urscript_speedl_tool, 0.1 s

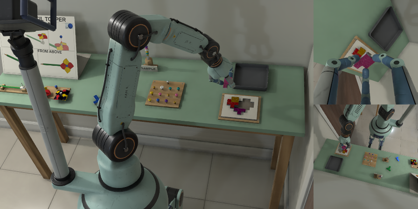R 153 1104 1122, 34 92 21, 94 -33 -9, 36, tips 0 -25 146, 23 13 146, -22 13 147. Base. Camera 1239, -9 73 68, 99 12 0

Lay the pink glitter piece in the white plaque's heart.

speedl(in_tool([-0.104, 0.188, 0.199, 0.80, -0.57, -0.17]), a=5)
rq_move(194)
set_thumb([0.000, 0.000, 0.000])
set_index([0.000, 0.000, 0.000])
set_middle([0.000, 0.000, 0.000])
set_base([0.000, 0.000, 0.00])
